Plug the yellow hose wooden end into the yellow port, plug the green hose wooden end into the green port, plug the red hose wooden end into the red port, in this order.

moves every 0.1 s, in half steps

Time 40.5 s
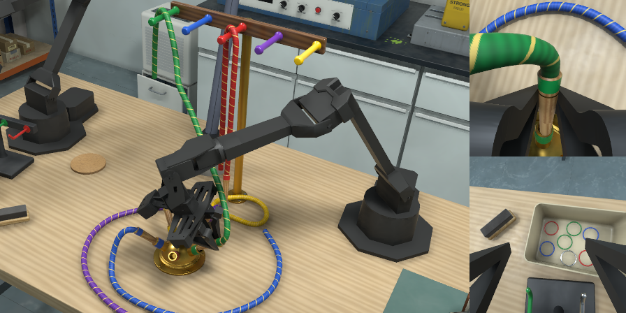C533 R353668538492584447404508528066 L501697471542590509468524408011

hold
L506476498
L499470498
hold
hold
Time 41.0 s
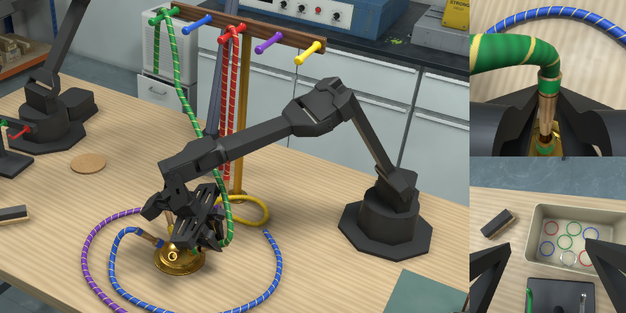C533 R353668538492584447404508528066 L503698471543590508467524409011

hold
hold
hold
hold
hold
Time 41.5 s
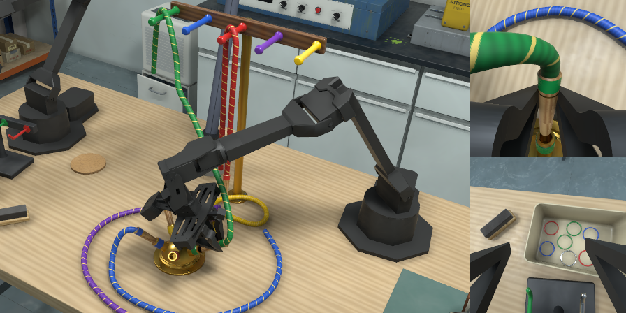C533 R353668538492584447404508528066 L503698471543590508467524409011

hold
hold
hold
hold
hold
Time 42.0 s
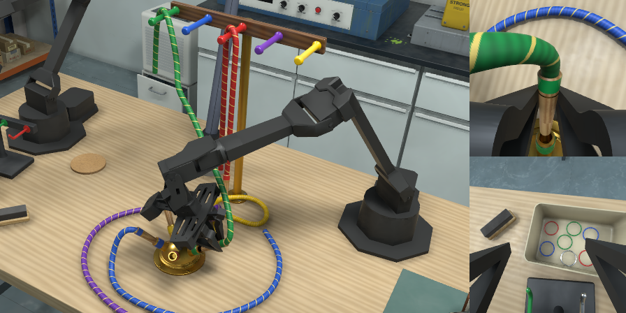C533 R353668538492584447404508528066 L503698471543590508467524409011

hold
hold
hold
hold
hold
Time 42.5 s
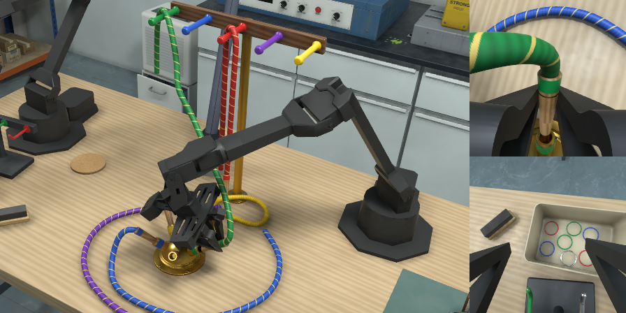C533 R353668538492584447404508528066 L503698471543590508467524409011

L489478499498500507500
L482482502500498506500
L476488504
L472494505
L471500507
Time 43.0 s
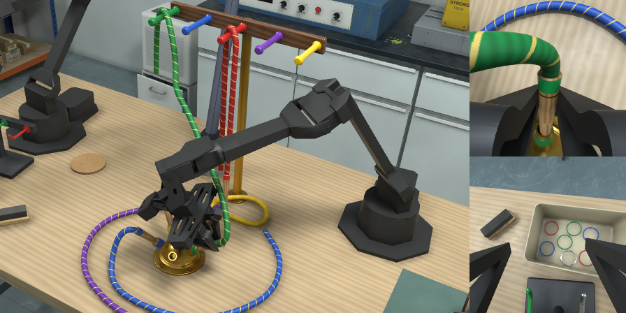C533 R353668538492584447404508528066 L501698471543590509468525409011

L469504514
L462518531501504508500
L455530550501508510500
L445530562502510514500
L440522568503512516500
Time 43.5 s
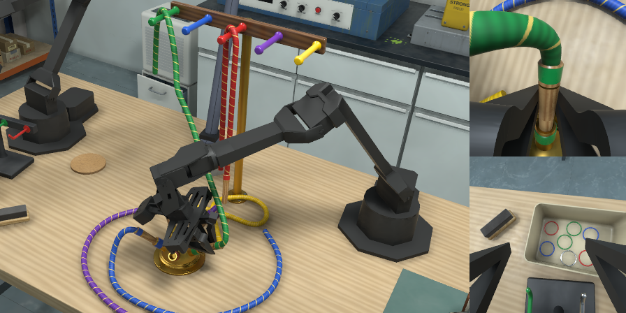C533 R353668538492584447404508528066 L499702473544589510468526409010

L452504560
hold
L460498557
L458496558
hold
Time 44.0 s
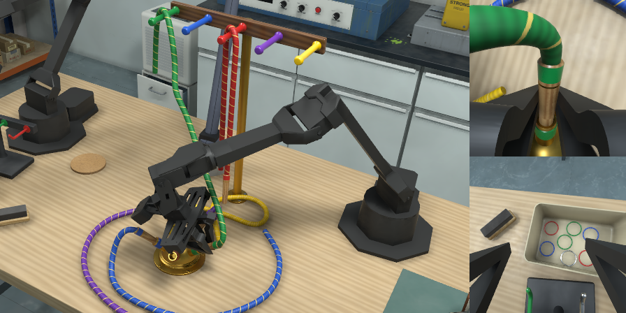C533 R353668538492584447404508528066 L498703474543590510468525409010

hold
hold
L476488529501506510517
L489480504500500506500
L493478498
L505472482
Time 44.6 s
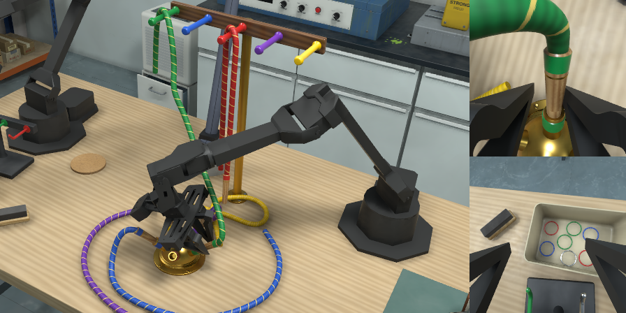C533 R353668538492584447404508528066 L497703476543590510467526409027

L518458471495500497500
L532440469491504490500
L541424465487506485500
L544418467487506485500
L531428473489504491500
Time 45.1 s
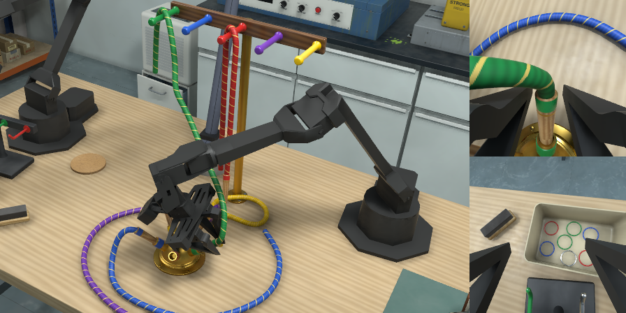C533 R353668538492584447404508528066 L504698471552585506468526409027

hold
L506458487
hold
hold
hold
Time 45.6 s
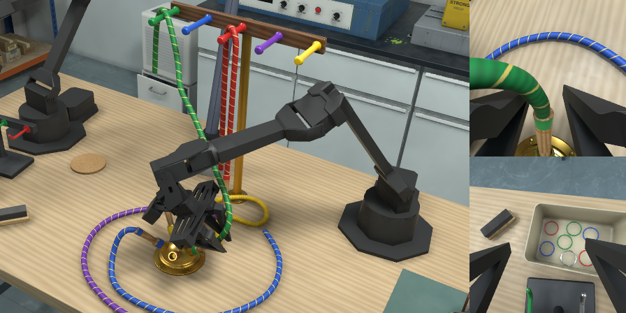C533 R353668538492584447404508528066 L506695469556583503468526409027

hold
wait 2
L497458490497500509473
L494454489495500512500
L492452488
hold
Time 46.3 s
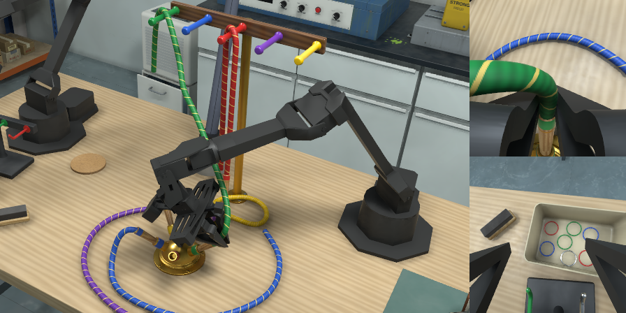C533 R353668538492584447404508528066 L506694469555583503467525409008

hold
L493464492
L480484511499502511500
L468504531502506512500
L459514549504508511500
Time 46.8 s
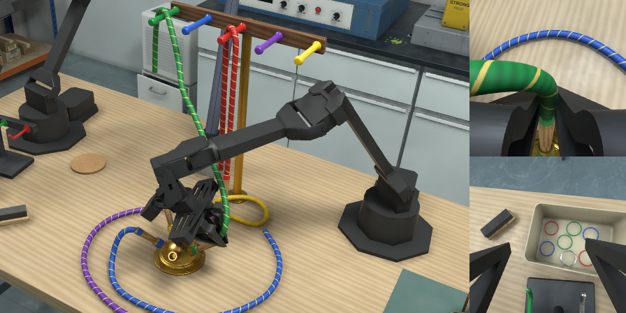C533 R353668538492584447404508528066 L505695469554584503467525409007

L457518560504512511500
L456516565
L455514567507514508500
hold
hold
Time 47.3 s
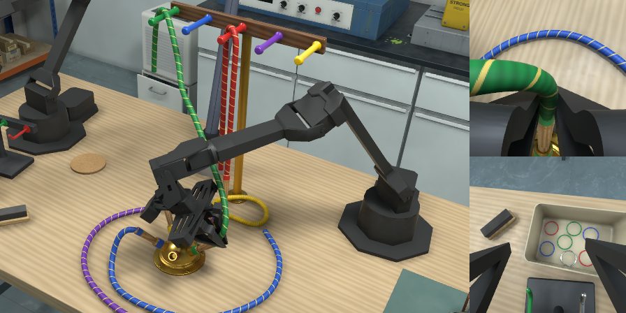C533 R353668538492584447404508528066 L505695469555584503468525408007

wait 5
L457522569
L462528569
L463532569
L463532569
hold
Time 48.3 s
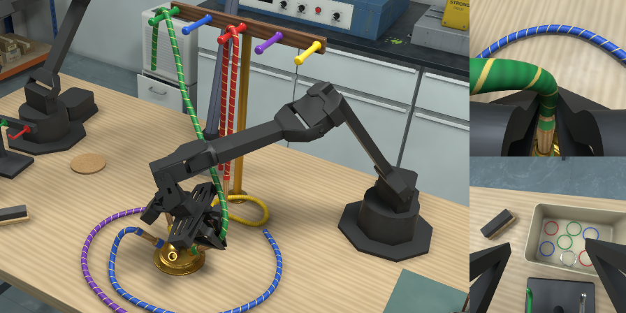C533 R353668538492584447404508528066 L505697470554584503467525409007

hold
hold
hold
hold
hold
